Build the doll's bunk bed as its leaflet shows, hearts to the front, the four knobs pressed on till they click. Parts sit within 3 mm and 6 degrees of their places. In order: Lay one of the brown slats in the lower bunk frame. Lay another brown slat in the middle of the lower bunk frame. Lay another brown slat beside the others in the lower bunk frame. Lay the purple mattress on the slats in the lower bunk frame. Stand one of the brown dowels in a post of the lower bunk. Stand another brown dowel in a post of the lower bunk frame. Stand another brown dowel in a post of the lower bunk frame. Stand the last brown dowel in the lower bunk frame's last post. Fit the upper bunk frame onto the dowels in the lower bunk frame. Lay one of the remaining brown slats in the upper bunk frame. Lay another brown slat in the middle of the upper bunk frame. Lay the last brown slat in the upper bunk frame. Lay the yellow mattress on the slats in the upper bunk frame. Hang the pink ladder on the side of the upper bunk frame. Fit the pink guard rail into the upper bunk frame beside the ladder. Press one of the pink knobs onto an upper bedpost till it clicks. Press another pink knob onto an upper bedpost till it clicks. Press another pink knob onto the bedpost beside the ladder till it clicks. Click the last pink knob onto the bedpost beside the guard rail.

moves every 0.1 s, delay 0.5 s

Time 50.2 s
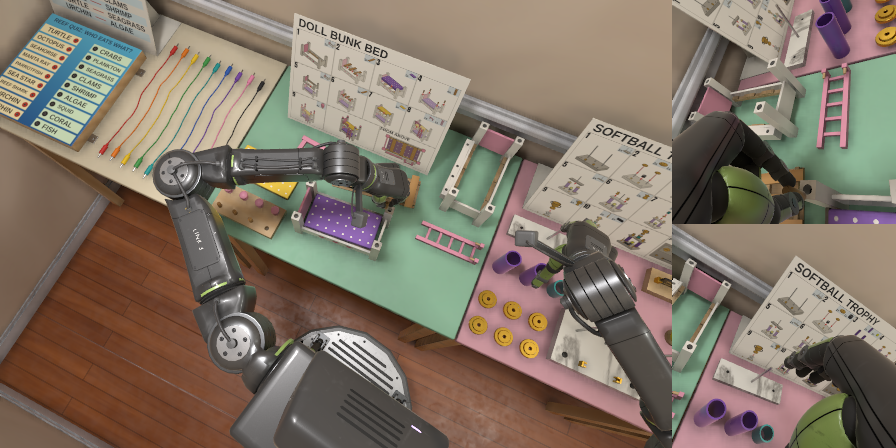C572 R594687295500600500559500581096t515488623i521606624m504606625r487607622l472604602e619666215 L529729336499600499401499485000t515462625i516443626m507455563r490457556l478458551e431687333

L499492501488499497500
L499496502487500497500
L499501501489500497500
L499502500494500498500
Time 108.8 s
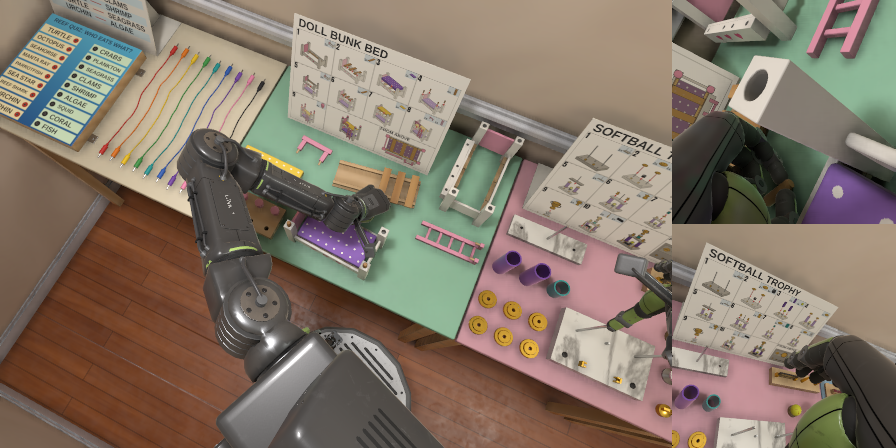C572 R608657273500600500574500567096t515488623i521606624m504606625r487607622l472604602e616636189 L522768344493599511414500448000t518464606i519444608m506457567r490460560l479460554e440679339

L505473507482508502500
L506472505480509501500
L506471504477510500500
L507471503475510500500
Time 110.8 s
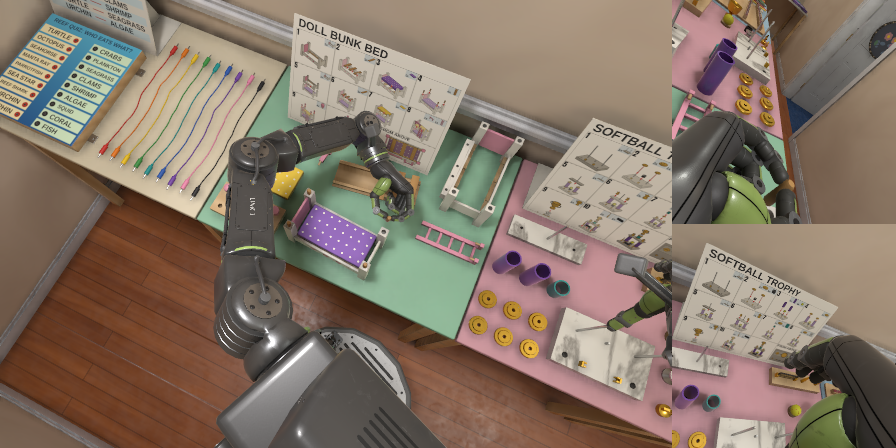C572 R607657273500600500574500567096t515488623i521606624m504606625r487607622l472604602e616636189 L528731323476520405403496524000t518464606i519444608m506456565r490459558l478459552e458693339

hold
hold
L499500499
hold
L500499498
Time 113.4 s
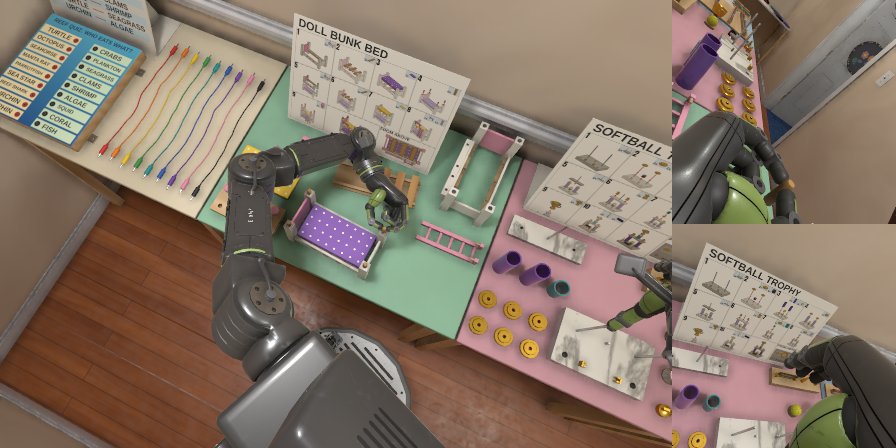C572 R608657273500600500574500567096t515488623i521606624m504606625r487607622l472604602e616636189 L526733320476514404403499524000t518464606i519444608m506456565r490459558l478459552e457698336

L501503501
L501504501499501499500
L500505500e506508496
L500505499500500500500e503508496
L500504499e503505497
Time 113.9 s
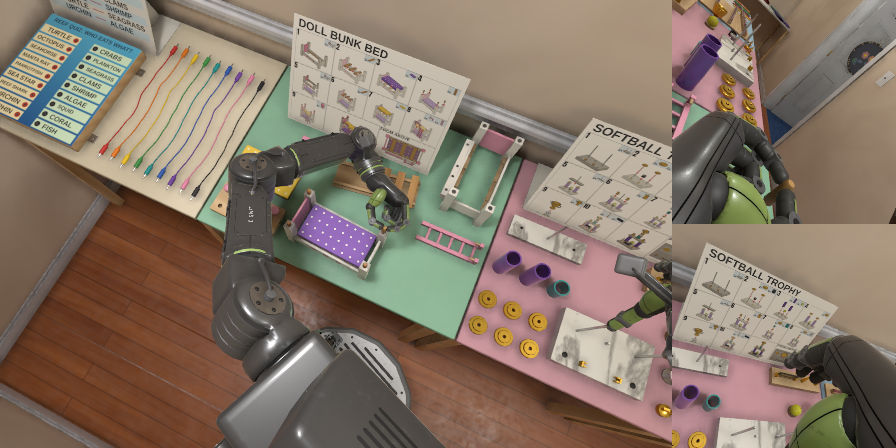C572 R607657273500600500574500567096t515488623i521606624m504606625r487607622l472604602e616636189 L527734320476514404403499524000t518464606i519444608m506456565r490459558l478459552e458699336

L499504499
L499504499
L500504498
L500505498
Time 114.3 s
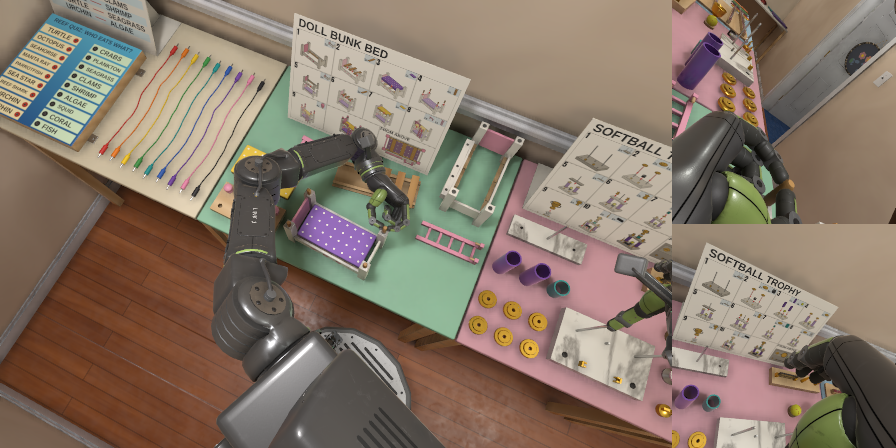C572 R608657273500600500574500567096t515488623i521606624m504606625r487607622l472604602e616637189 L527736321475513404403500525000t518464606i519444608m506456565r490459558l478459552e460702335

L500503499
hold
hold
Lt501497499m500500499r500499499
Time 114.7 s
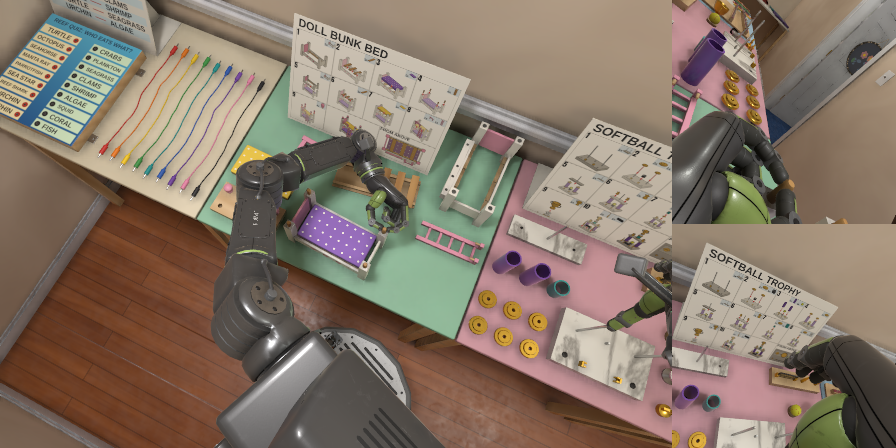C572 R607657273500600500574500567096t515488623i521606624m504606625r487607622l472604602e616636189 L527738321475513404403500525000t518464606i519444608m506456565r490459558l478459552e461703334

Lt500499499i500502499
Lt500501500i500499500m500500501r500501500
Lt500503500i500497500m500500501r500501500
Lt500504501i500495500
Lt500507500i499492500m500500503r500500502l500500502
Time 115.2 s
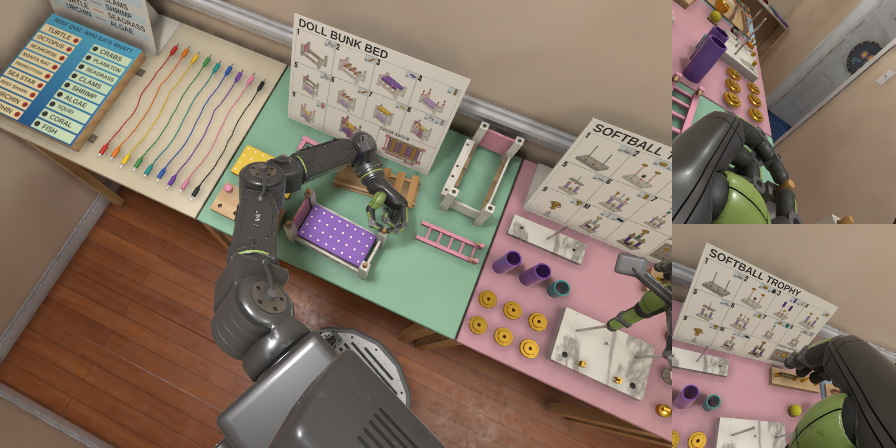C572 R608657273500600500574500567096t515488623i521606624m504606625r487607622l472604602e616636189 L527740321475513404403500525000t518464606i519444608m506456565r490459558l478459552e462703334

Lt500504500m500501505r500501504l500501503
Lm500500506
Lm500500505l501502503
Lm500500504r500500502l501502503
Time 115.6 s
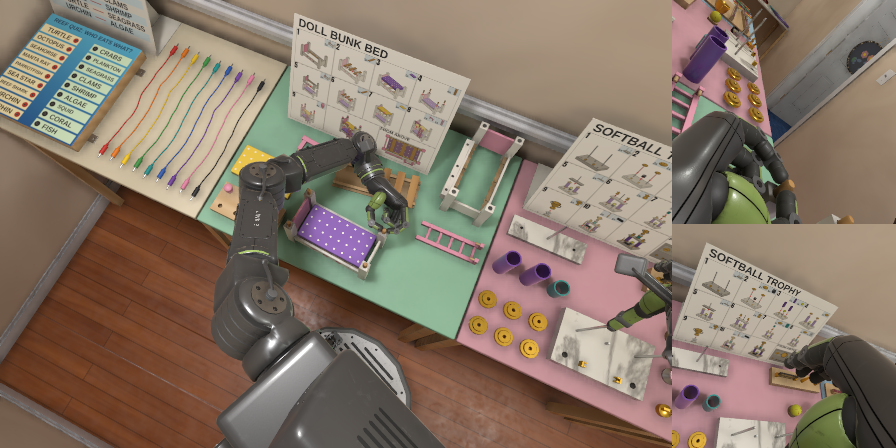C572 R608657273500600500574500567096t515488623i521606624m504606625r487607622l472604602e616636189 L527740321475513404403500525002t518466606i519442608m506456565r490459558l478459552e462703334

Lr500500502
Lr500500502
Lr500500502l500499501
Lr500500502
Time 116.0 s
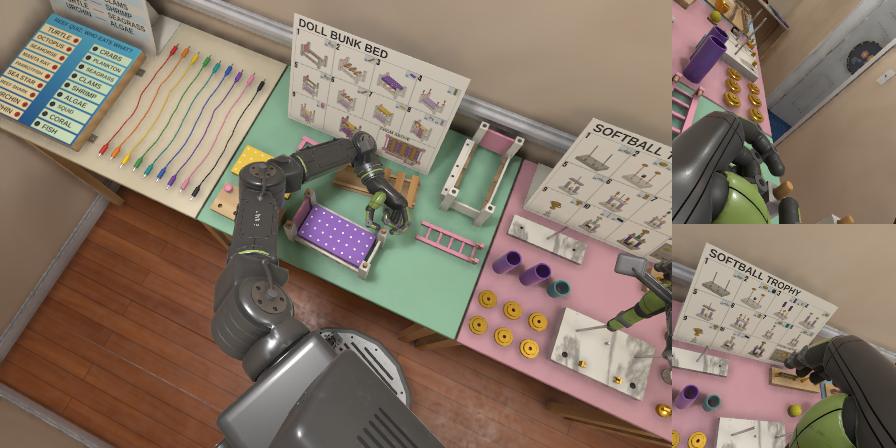C572 R608657273500600500574500567096t515488623i521606624m504606625r487607622l472604602e616636189 L527740321475513404403500525010t518471606i518435608m506456571r490460561l478460555e462703334

L501498504r500500502l500499501
L504496512502500499500l500500501
L513490520507500497500
L522485524513500495500
L528481524519500492500
L532479523523501490500
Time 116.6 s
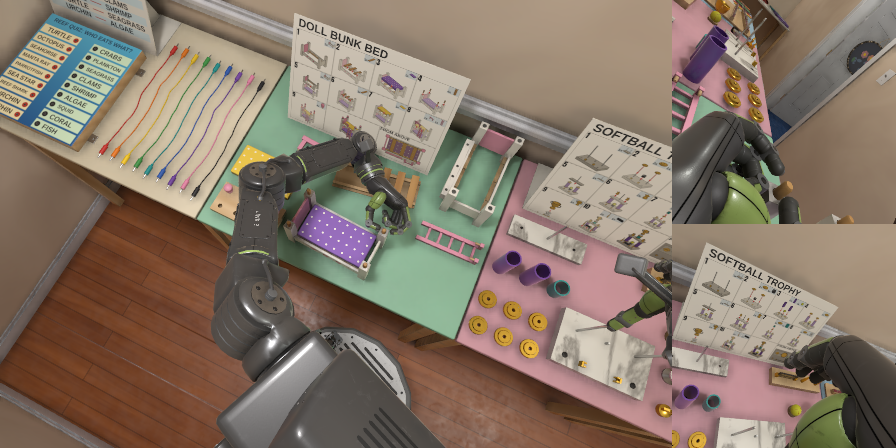C572 R608657273500600500574500567096t515488623i521606624m504606625r487607622l472604602e616636189 L527740321475513404403499525010t518471606i518435608m506457574r490460565l478461558e463703334

L533479522525501490500
L533480519526501490500e517476509
L531481517526501490500
L530482516525502490500
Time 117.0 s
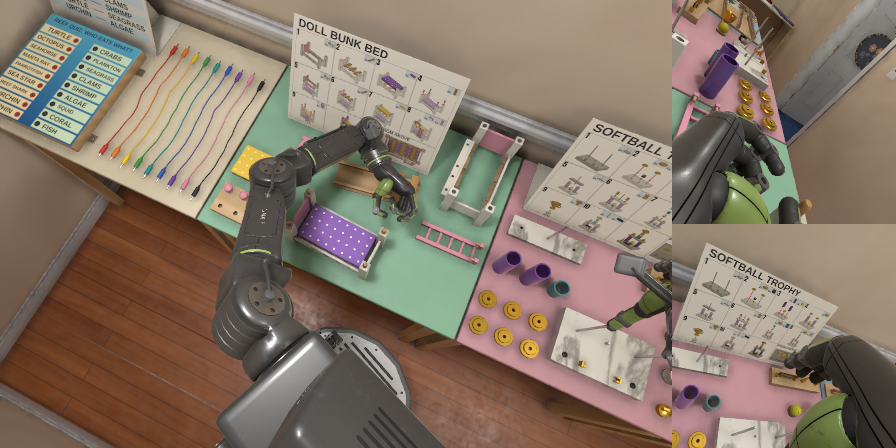C572 R608657274500600500574500567096t515488623i521606624m504606625r487607622l472604602e616636189 L534736331477528407403502525010t518471606i518435608m506457574r490460566l478461559e471699337

L530484515525502490500
L530484514525502490500
L529486514525502491500
L530488514526502491500
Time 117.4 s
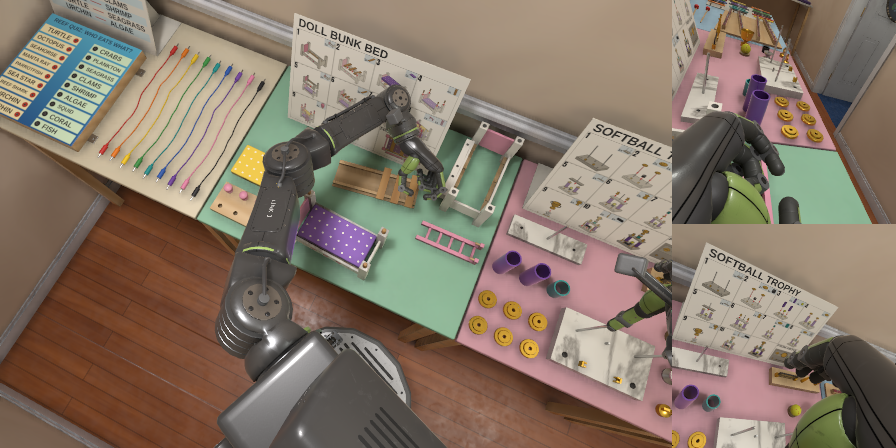C572 R608657273500600500574500567096t515488623i521606624m504606625r487607622l472604602e616636189 L549729341482564425404507528010t518471606i518435608m506457574r490460566l478461559e478689341

L531492514526502491500e512487501
L532496515526502491500
L531504515525503492500
L529514514524503493500
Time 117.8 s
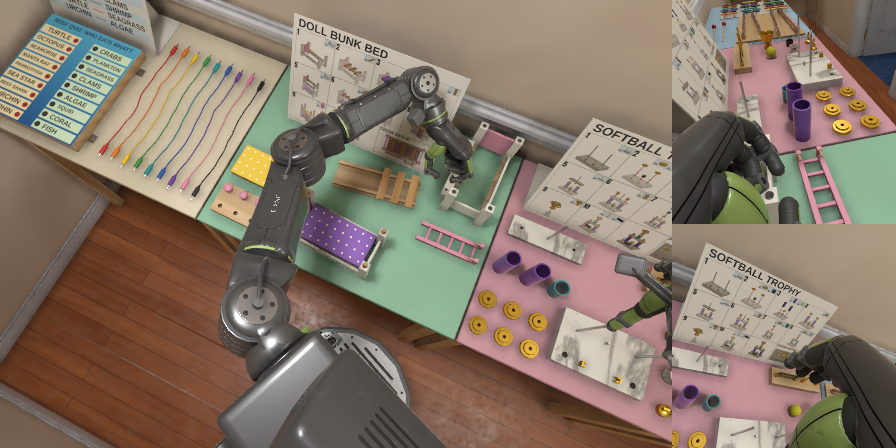C572 R608657273500600500574500567096t515488623i521606624m504606625r487607622l472604602e616636189 L563723350492589454407509534010t518471606i518435608m506457574r490460566l478461559e483682342

L523524511523502493500
L515531506521501494500
L507530502516501495500
L502523500510501496500
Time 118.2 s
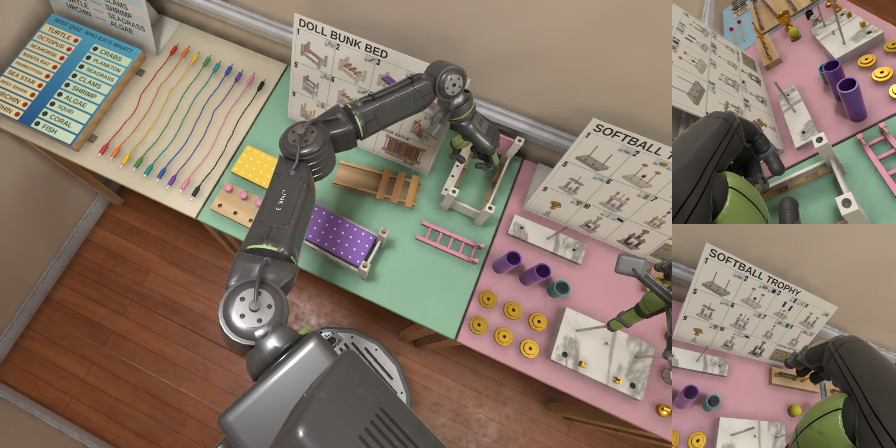C572 R608657273500600500574500567096t515488623i521606624m504606625r487607622l472604602e616636189 L578721358504600492409507541010t518471606i518435608m506457574r490460566l478461559e489678341

L499514499506501498500
hold
L499500499
hold
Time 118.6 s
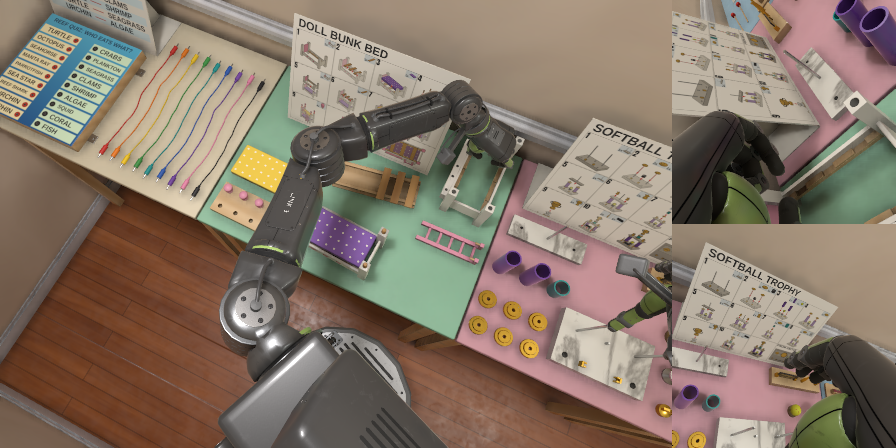C572 R608657273500600500574500567096t515488623i521606624m504606625r487607622l472604602e616636189 L587732364513596524411501545010t518471606i518435608m506457574r490460566l478461559e490683340

hold
Lt500502503i499496503m500500503
Lt500516512i499482506m499493517r500500506l501500502
Lt499540514i500459507m497466537r498485535l500498521
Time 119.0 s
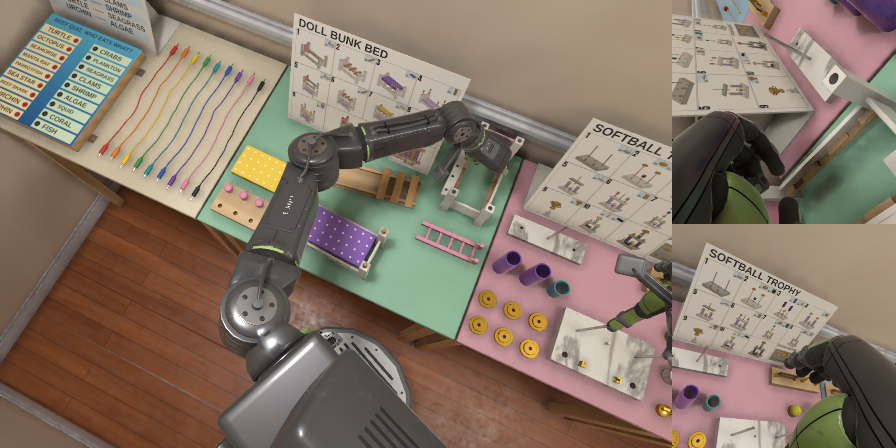C572 R608657273500600500574500567096t515488623i521606624m504606625r487607622l472604602e616636189 L588737364516594531411500546010t518471606i518435608m506457574r490460566l478461559e489685340

Lt497555502i502450501m497436536r494446548l496471544
Lt495547489i504459494m499425516r498421533l491430534
Lt495527486i504477492m501448499r499425504l490421505
Lt500510491i502488494r502458490l492443480
Lt502504496m500490495r501483491l499476482
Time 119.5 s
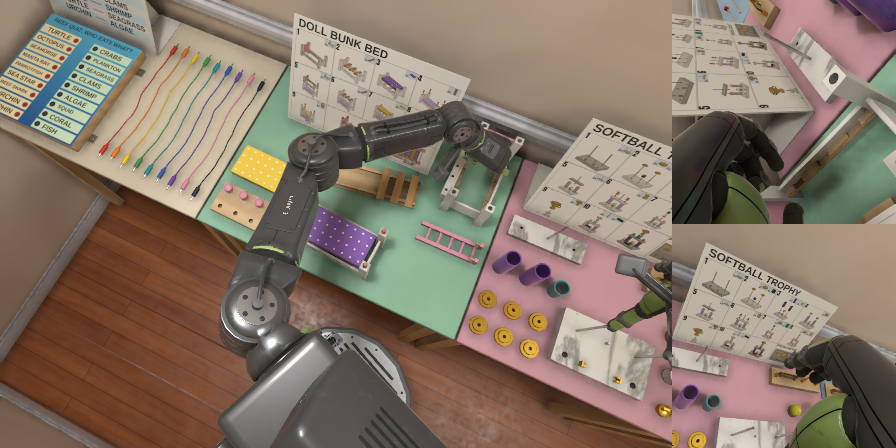C572 R608657273500600500574500567096t515488623i521606624m504606625r487607622l472604602e616636189 L588737364516594531411500546041t518488619i517416615m505449594r490460577l479463565e489685340

L499499499t502499501i500500501m500497500r501498499l502494494
L499505499t501498501i500501501m500500501
L500514499t500499500i500502501m500501501r500500501l501500500e505504497
L501524499t500499501i500501501r500500501l500500501e507508495
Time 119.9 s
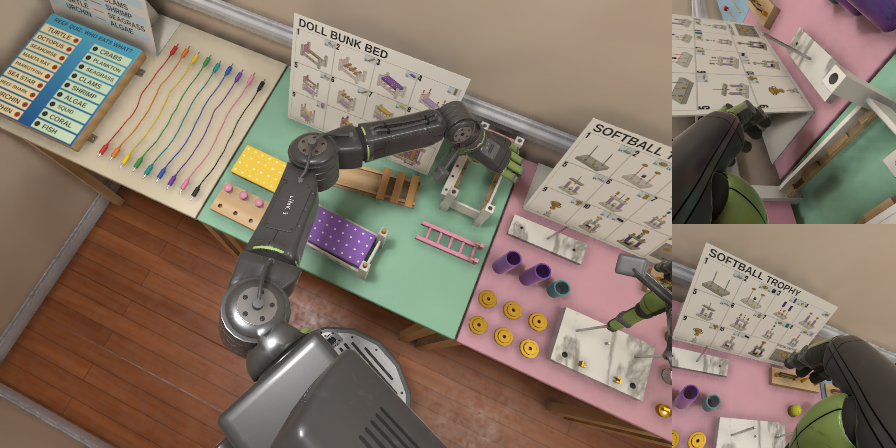C572 R608657273500600500574500567096t515488623i521606624m504606625r487607622l472604602e616636189 L588737364516594531411500546096t513535608i521373609m504375611r487375608l468383592e489685340

L501532499500499500500t500499501
L500533498l500501501
L499526499500500499500
L499520499
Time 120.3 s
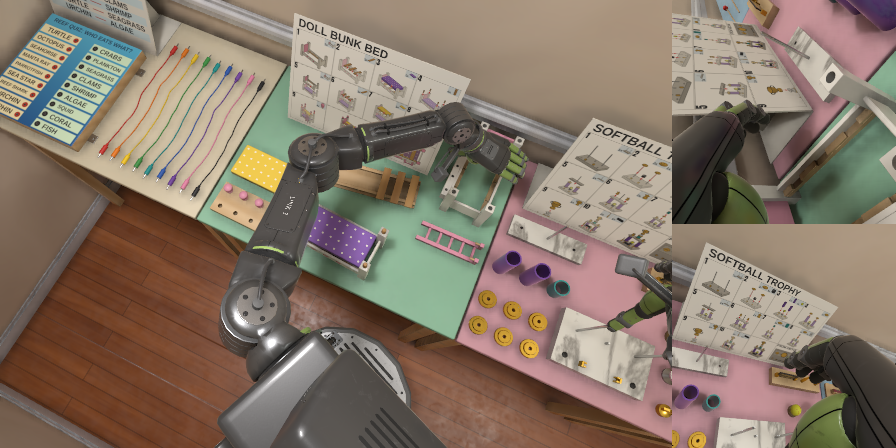C572 R608657273500600500574500567096t515488623i521606624m504606625r487607622l472604602e616636189 L588740364516594530411500546096t515534608i521372609m504373611r488372607l470377586e489686339

L499516499
L500509498
L499503499
hold
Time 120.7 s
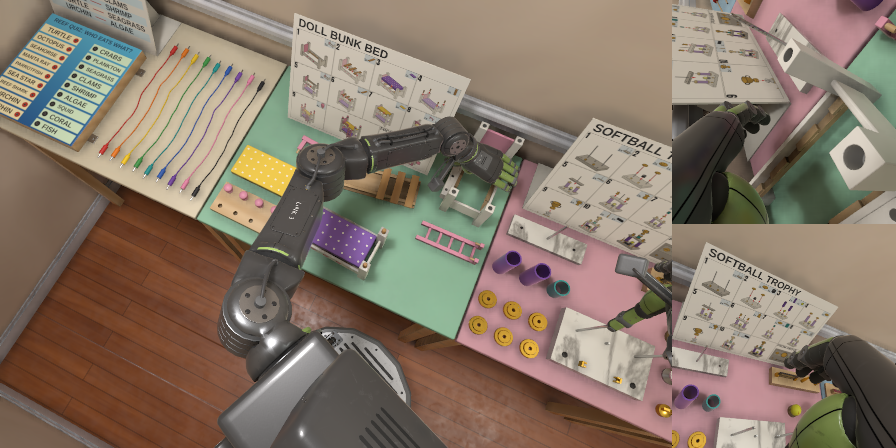C572 R608657273500600500574500567096t515488623i521606624m504606625r487607622l472604602e616636189 L589754364516594530411501546096t515533609i521373610m504372610r488372607l470379588e492692336

Lt500499501i500504503m500502502r500503502l501502502
Lt500495504i500506505m500505504r500506505l501505505
Li500506504m500505504l501506505
Lt500496503i500506504m500505504r500505504l500505505
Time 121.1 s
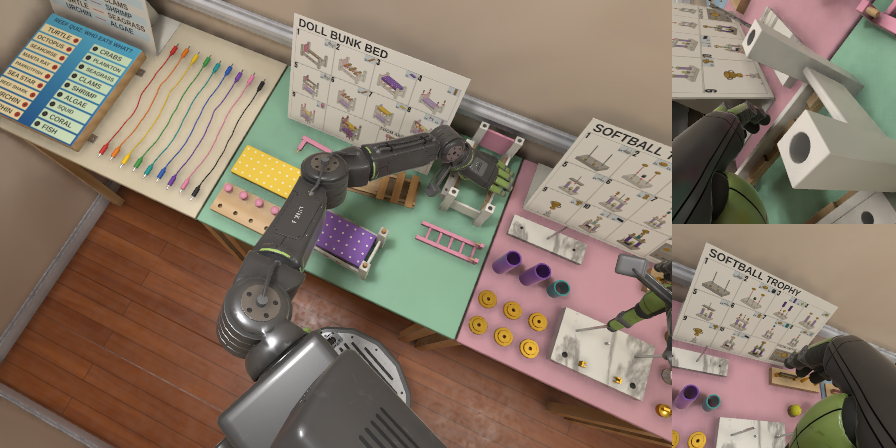C572 R608657273500600500574500567096t515488623i521606624m504606625r487607622l472604602e616636189 L589759364516594530411501546096t515533609i521373610m504372610r488372607l471379589e493695335

Li500506504m500505504r500506504l500505504
Lt500498501m500505504r500506504l500510507
Lt500501500i501504503m500505504r500506504l500504503
Lt500504497i501499499m500505503r500505503l500505503
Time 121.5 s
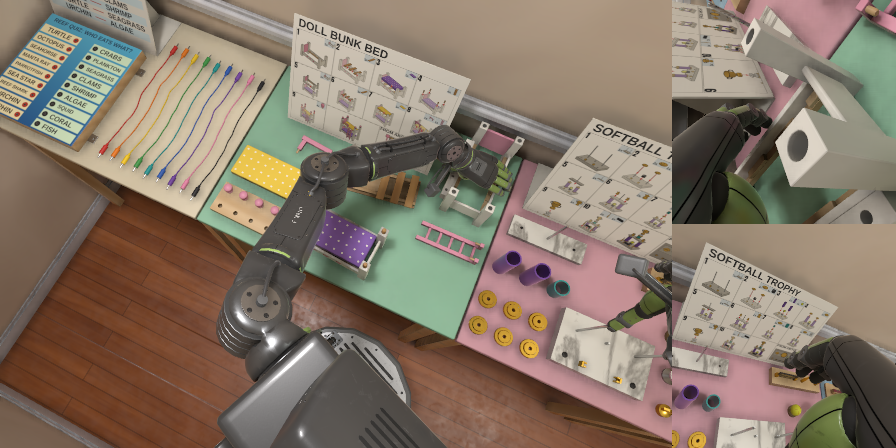C572 R608657273500600500574500567096t515488623i521606624m504606625r487607622l472604602e616636189 L588759364516594530411501546096t515530612i521378614m504376614r488377611l472385594e493695335

Li500499499m500506503r500505503l500504503
Li500499499m500506503r500505503
Lm499500500r500501500l499500500
Lt500494504i500503502m500501500r500502501l500493495
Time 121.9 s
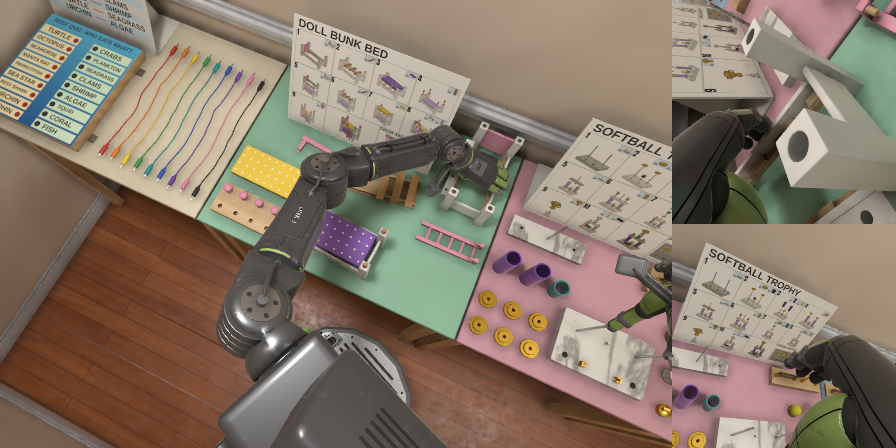C572 R608657273500600500574500567096t515488623i521606624m504606625r487607622l472604602e616636189 L588759364516594530411501546096t515527614i521383617m504382619r488384616l472394601e493695335

Lt500487508i500508504m500503500r500503501
Lt500480510i500512505m500506501r500503501l500495497
Lt500481508i500511504m500507502r500504501l500499500
Lt501480506i500513505m500511503r500504501l500504503
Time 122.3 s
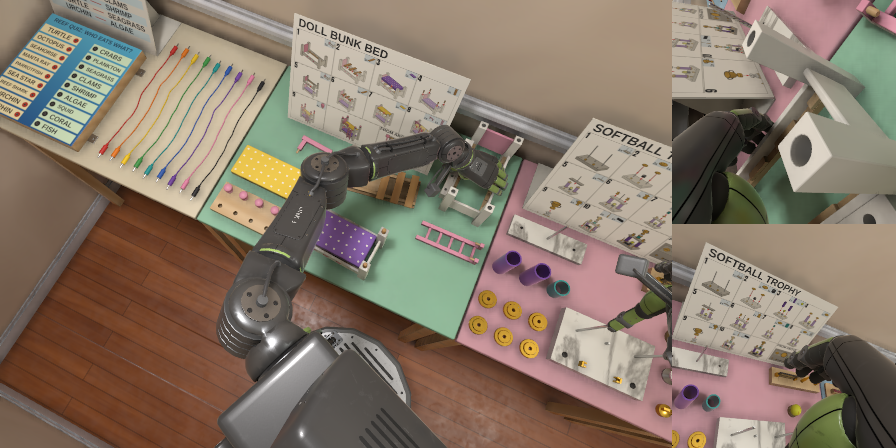C572 R608657273500600500574500567096t515488623i521606624m504606625r487607622l472604602e616636189 L589759364516594530411501546096t515532611i521382617m504387622r488388619l472398604e493695335

Lt501480506i500513505m500511504
Lm500511503l500504502
Li500514505m500512503r500505502
Lt500482505
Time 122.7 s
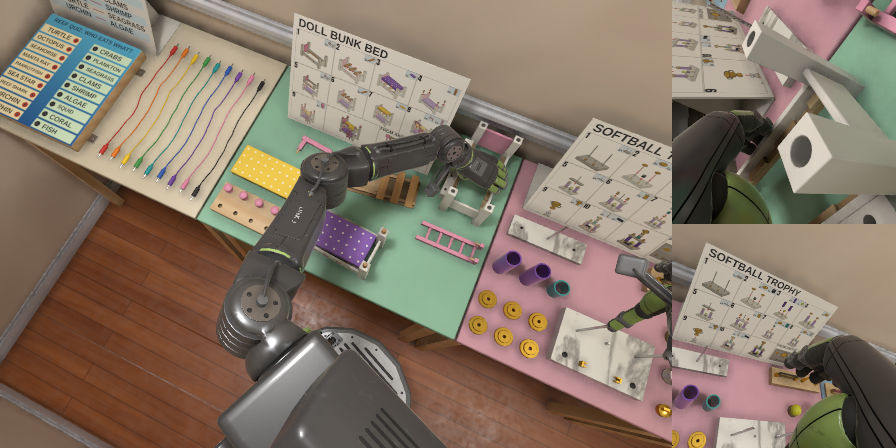C572 R608657273500600500574500567096t515488623i521606624m504606625r487607622l472604602e616636189 L588759364516594530411501546096t515523617i521387619m504388621r488388619l472391599e493695335

hold
L500500499
L500494499500499500500t499483504i499515505r500507502
L500485499500498500500
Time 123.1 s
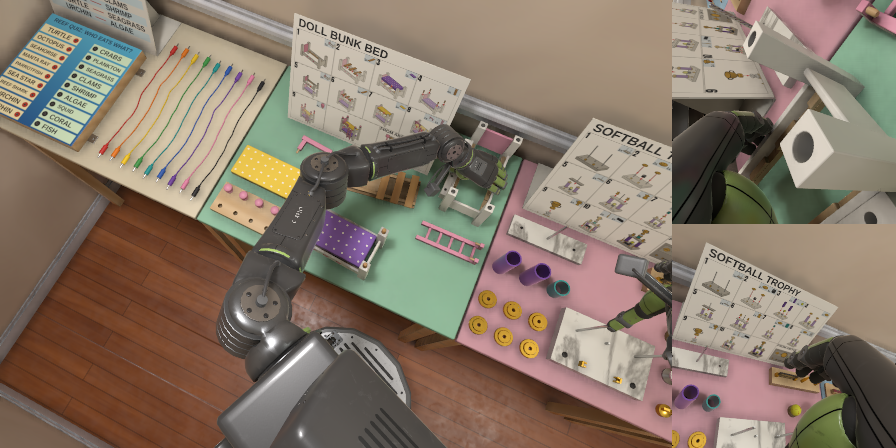C572 R608657273500600500574500567096t515488623i521606624m504606625r487607622l472604602e616636189 L588759364516594530411501546096t516521618i521387620m504388623r488388619l472397602e493695335

L500470497499494500500
L498457494497489500500t496485504i501516506
L494451488497484500500e482473514
L491450481496480500500t494485504i501517506r501505502e481472513
L488453474496477500500e484476510
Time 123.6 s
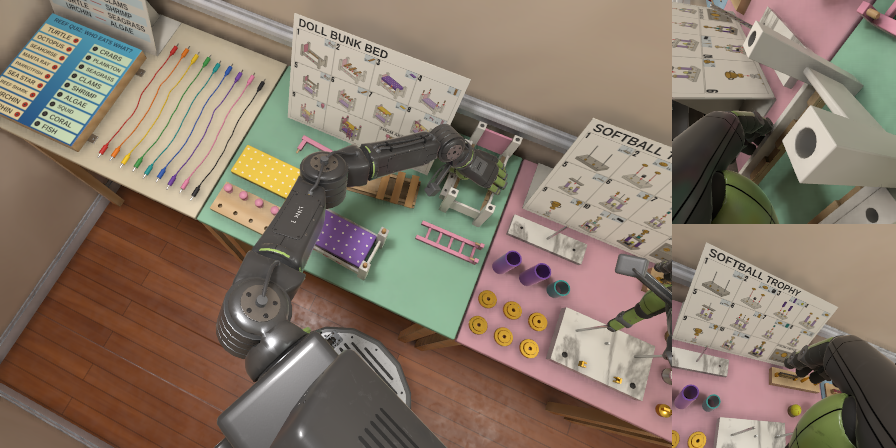C572 R608658273500600500574500567096t515488623i521606624m504606625r487607622l472604602e616636189 L588756364516594530411501545096t518520619i520386619m504388623r487389619l472397602e492694335

L486458468496476501500
L484464462496475501500r501506502
L482468459497474501500
L480473457498474502500
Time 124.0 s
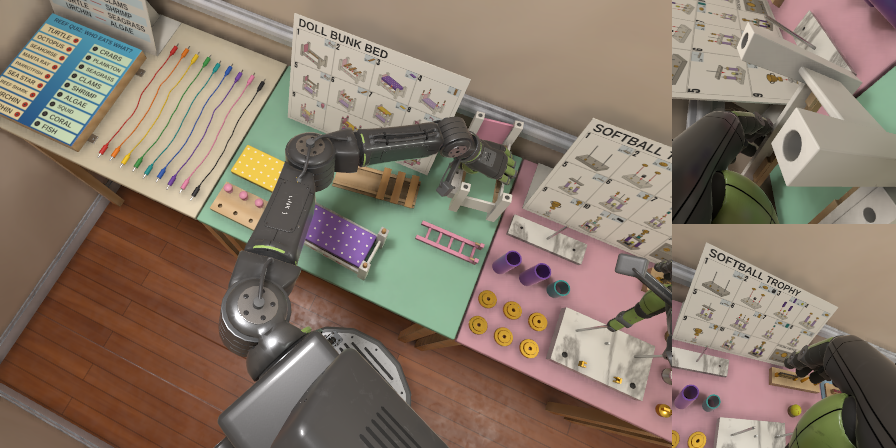C572 R608657273500600500574500567096t515488623i521606624m504606625r487607622l472604602e616636189 L586737359509595529403502524096t517521619i521386620m504388624r487390619l472397602e484683341

L479477454499474502500t496485503r501507502
L479481453500476502500
L480485454500478503500e526494496
L482493460500482503500
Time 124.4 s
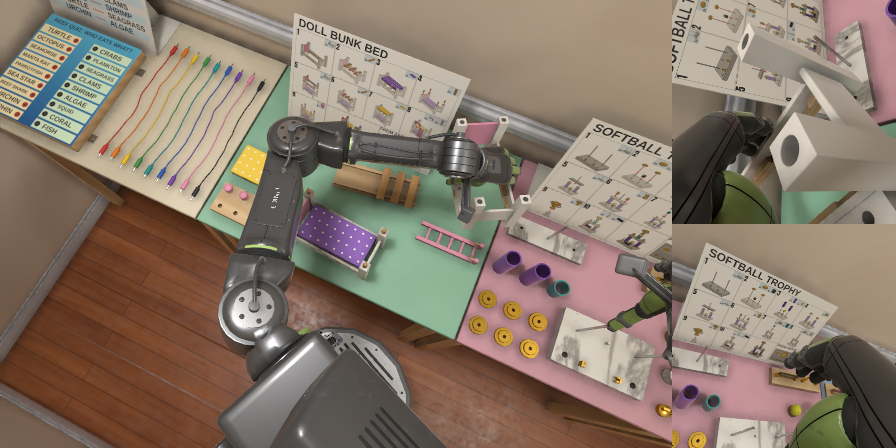C572 R608657273500600500574500567096t515488623i521606624m504606625r487607622l472604602e616636189 L578721344498597525401502486096t516521619i521386620m504388624r488390620l472397602e480677344

L485501466501486503500
L489510476500490503500t495487503i500518505
L493514486500493502500
L496510493500496501500
